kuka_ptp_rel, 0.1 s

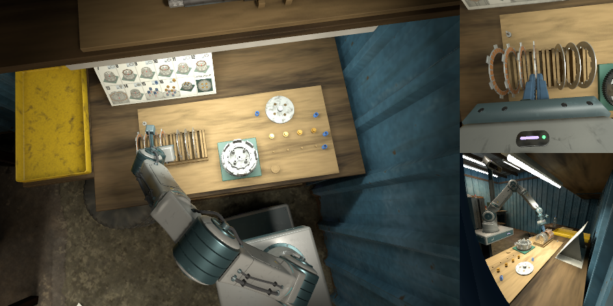R joints -49 34 -14 105 -18 26 59, 538 302 128, 38 -4 -92, -9 -100 0, 2. Torso joints 565. Base. Camera 284 122 1128, 18 -5 -98, -23 -97 0

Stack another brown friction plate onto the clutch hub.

PTP_REL {A1 0.18, A2 -1.28, A3 0.25, A4 -0.35, A5 0.17, A6 1.55, A7 -0.60}
GRIP(0.0)
